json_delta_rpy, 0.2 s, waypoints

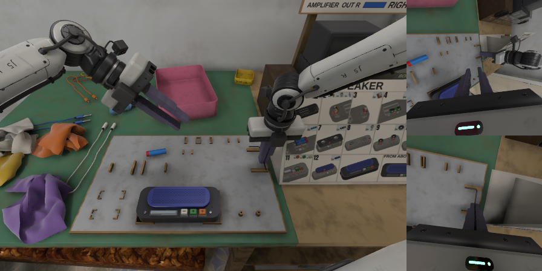R 444 -329 42, 9 -7 -99, -31 -95 4, 2. L 513 -94 205, -24 -67 -71, -23 -67 71, 22. Base. Head -19 45. Camera 147 -27 524, 67 -23 -71, -33 -94 0

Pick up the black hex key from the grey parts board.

{"right": {"position": {"x": 0.3, "y": 9.4, "z": 29.0}, "rotation": {"roll": 3.9, "pitch": -1.1, "yaw": 8.0}, "grip": 0.00}, "left": {"position": {"x": -0.2, "y": -0.4, "z": 0.1}}}
